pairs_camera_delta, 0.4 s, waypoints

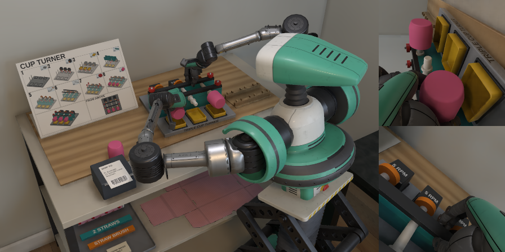R 13 -181 1819, 1 78 62, -50 -53 68, 12, tips 17 40 122, 24 68 128, 7 67 128, -10 43 56, -22 42 51. L -74 -74 1721, -35 19 92, -87 29 -39, 24, tips 27 -27 122, 22 -69 123, 7 -62 120, -10 -43 56, -22 -41 51. Base. Camera 1064, -1 -80 -61

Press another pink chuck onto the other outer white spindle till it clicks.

R: position x=+0 y=+0 z=+1 grip=-12 thumb thumb_x=+7 thumb_y=+41 thumb_z=-29 index index_x=-5 index_y=-38 index_z=-17 middle middle_x=-3 middle_y=-34 middle_z=-19 ring ring_x=+0 ring_y=+0 ring_z=+0 little little_x=+1 little_y=-1 little_z=+1 | L: position x=+0 y=-1 z=+1 grip=-15 thumb thumb_x=-4 thumb_y=-42 thumb_z=-20 index index_x=-1 index_y=+18 index_z=-5 middle middle_x=-2 middle_y=+10 middle_z=-3 ring ring_x=+0 ring_y=+0 ring_z=+0 little little_x=+1 little_y=+1 little_z=+1 | base forward=+1 left=+0 turn_left=-0.1
